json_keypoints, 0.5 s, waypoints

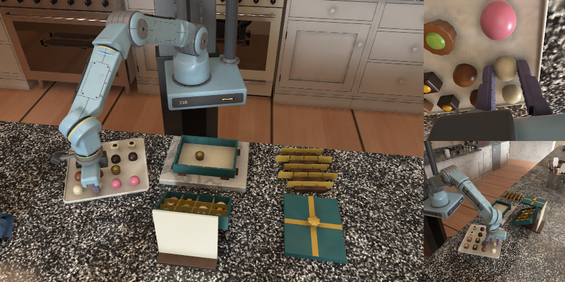R 637 -328 19, 0 0 -100, 100 7 0, 26. Base. Camera 1369 -103 761, -75 11 -65, 14 99 0
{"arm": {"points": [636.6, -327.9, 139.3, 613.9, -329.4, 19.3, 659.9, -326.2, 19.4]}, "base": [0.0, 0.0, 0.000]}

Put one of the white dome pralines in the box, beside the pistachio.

{"arm": {"points": [629.3, -279.9, 200.1, 610.1, -280.0, 80.0, 649.7, -279.7, 80.2]}, "base": [0.0, -0.2, 0.000]}
